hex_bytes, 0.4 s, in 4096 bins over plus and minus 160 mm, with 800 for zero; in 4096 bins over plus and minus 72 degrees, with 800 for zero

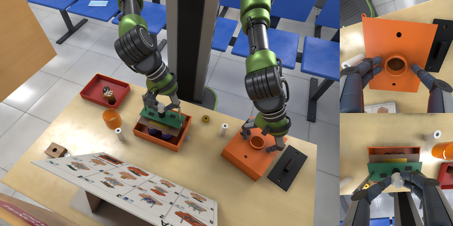R -37 549 404, -6 100 2, -94 -6 33, 17, tips 0 -17 143, 12 16 145, -12 19 146. L 277 618 311, -1 100 1, 73 1 -69, 62, tips 0 40 146, 12 -39 147, -12 -39 147. Base. Camera 693, -1 82 57, 100 2 0

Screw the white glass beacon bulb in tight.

80D7FE8047F97E5A4EFC48008527BB8007C47DA8007B37CD7FF7FC7FE80080080081B800800800800800800800800800800800800
